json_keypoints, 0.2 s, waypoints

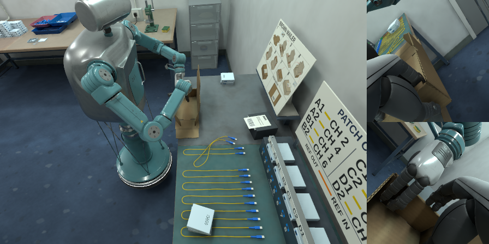R 413 58 867, 13 25 -96, 6 97 26, 80, tips 15 -1 124, 21 94 125, 4 94 125. L 352 104 826, 1 -7 -100, -6 100 -7, 4, tips 15 -37 124, 21 -55 126, 4 -56 125. Base. Camera 456 -878 1621, -7 68 -73, 100 2 -7
{"right": {"points": [397.2, 28.3, 982.4, 409.8, 9.3, 854.4, 415.5, 106.3, 880.0], "thumb": [15.3, -1.0, 124.1], "index": [21.2, 94.4, 125.2], "middle": [4.1, 94.4, 125.0]}, "left": {"points": [351.1, 113.0, 945.5, 351.7, 116.0, 825.0, 353.0, 92.3, 826.7], "thumb": [14.5, -36.8, 124.2], "index": [20.6, -55.0, 125.9], "middle": [3.6, -56.3, 125.1]}, "base": [0.0, 0.0, 0.000]}

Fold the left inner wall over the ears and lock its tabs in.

{"right": {"points": [400.3, 31.1, 964.5, 410.1, 10.9, 839.1, 415.5, 94.6, 855.2], "thumb": [15.3, -1.6, 123.9], "index": [21.6, 93.0, 125.7], "middle": [5.1, 84.9, 127.1]}, "left": {"points": [352.0, 113.2, 941.6, 352.3, 114.4, 821.2, 353.4, 94.5, 822.7], "thumb": [15.7, -51.7, 119.2], "index": [20.1, -43.0, 120.9], "middle": [4.5, -51.3, 122.1]}, "base": [0.5, 0.5, 0.000]}
